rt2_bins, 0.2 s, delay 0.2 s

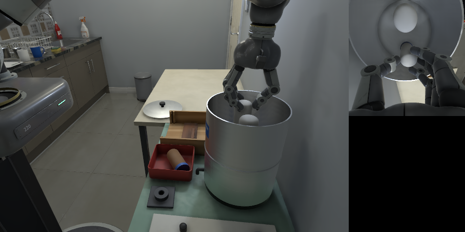R 659 209 277, -7 1 -100, -99 15 7, 43, tips 0 -28 175, 30 16 175, 0 37 179, -30 16 175. Base. Camera 537 -371 547, -14 86 -49, 99 13 -4

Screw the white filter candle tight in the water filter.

0 128 128 128 128 128 128 163 128 123 128 128 137 129 128 130 127 128 137 129 128 128 128
